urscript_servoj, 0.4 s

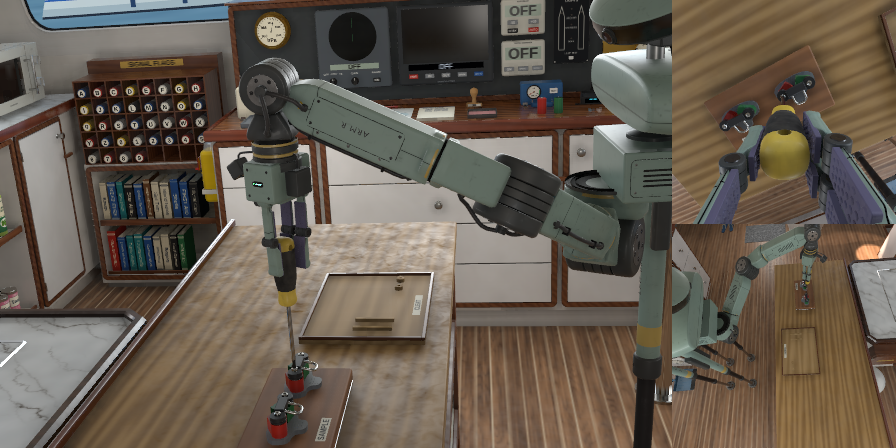R joints -61 116 73 63 72 115 24, 733 237 244, 0 1 -100, -56 -83 -1, 31. Torso joints 619. Base. Camera 584 1419 685, 6 -95 -31, -100 -4 -7
servoj([-1.0600, 2.0311, 1.2821, 1.1030, 1.2618, 2.0116, 0.4155])
rq_move(189)
set_torso([0.619])
set_base([0.000, 0.000, 0.0000])

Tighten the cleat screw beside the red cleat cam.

servoj([-1.0526, 2.0180, 1.2713, 1.0929, 1.2804, 2.0288, 1.3778])
rq_move(255)
set_base([0.000, 0.000, -0.0001])
